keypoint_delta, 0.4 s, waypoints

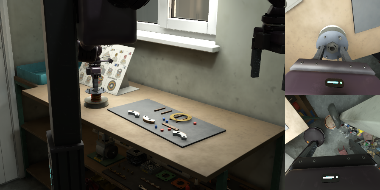R 315 238 858, 0 100 0, 33 0 -94, 110. L -251 569 1853, 0 100 0, 27 0 -96, 52. Base. Camera 1466, 0 31 95, 100 0 0

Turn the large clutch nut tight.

R500500500501500500501500500 L501499501489501535509501464 B500500500
